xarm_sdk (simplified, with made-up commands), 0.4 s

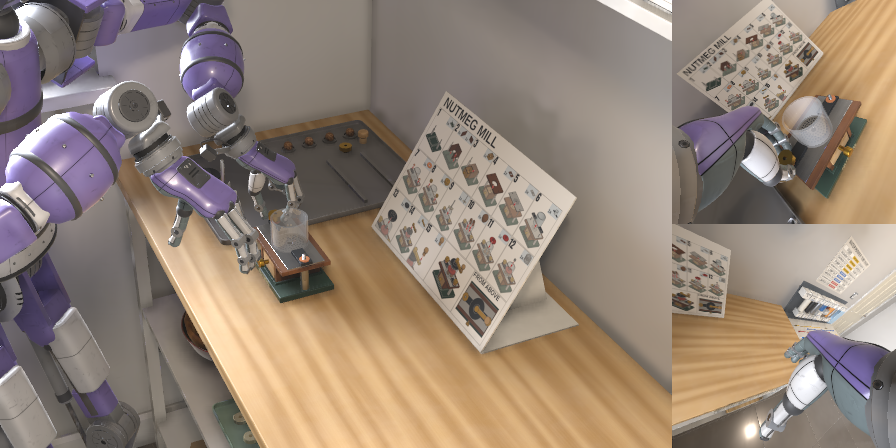R 457 -154 316, 0 0 -100, 100 0 0, 96, tips 15 -12 123, 21 106 124, 4 106 125, -13 107 122. L 346 285 91, -1 1 -100, -95 -30 0, 20, tips 15 -29 124, 23 -64 125, 6 -64 124, -10 -41 58. Base. Camera 1050 -1220 1120, -31 79 -54, 93 36 0
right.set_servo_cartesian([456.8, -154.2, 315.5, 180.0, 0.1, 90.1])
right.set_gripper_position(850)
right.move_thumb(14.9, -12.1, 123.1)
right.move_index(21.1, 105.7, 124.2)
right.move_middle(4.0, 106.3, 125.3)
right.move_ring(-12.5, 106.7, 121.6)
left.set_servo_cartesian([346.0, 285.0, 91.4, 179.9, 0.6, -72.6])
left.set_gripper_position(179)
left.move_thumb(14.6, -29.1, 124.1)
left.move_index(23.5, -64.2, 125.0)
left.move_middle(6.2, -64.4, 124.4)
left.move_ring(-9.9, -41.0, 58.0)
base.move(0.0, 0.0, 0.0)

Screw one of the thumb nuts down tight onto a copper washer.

right.set_servo_cartesian([457.3, -154.5, 315.3, 179.9, 0.1, 90.1])
left.set_servo_cartesian([347.3, 284.0, 92.4, 180.3, 0.0, -78.5])
left.set_gripper_position(49)
left.move_thumb(15.6, -39.2, 122.1)
left.move_index(22.5, -59.3, 124.0)
left.move_middle(6.4, -61.6, 123.5)
left.move_ring(-9.9, -42.0, 56.0)
base.move(0.0, -0.1, 0.0)
